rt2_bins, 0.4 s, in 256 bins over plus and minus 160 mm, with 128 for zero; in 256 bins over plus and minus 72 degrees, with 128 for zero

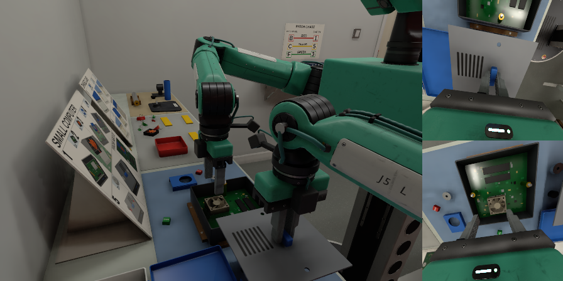R 545 -33 91, 0 0 -100, 1 100 0, 64. L 496 185 107, 0 0 -100, -100 1 0, 13. Base. Camera 735 456 430, -32 -86 -40, -94 34 1

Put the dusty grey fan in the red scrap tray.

0 125 137 128 128 128 128 107 128 128 128 128 128 128 255 128 128 128
